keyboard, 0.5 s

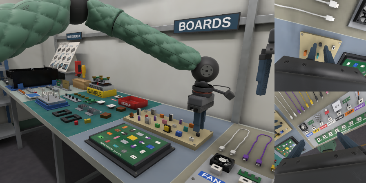R 296 77 307, 0 100 0, 49 0 -87, 110. L 228 268 584, 0 100 0, -70 0 -72, 24. Camera 308, 0 23 97, 100 -1 0

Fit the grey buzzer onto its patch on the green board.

L> a1 f5
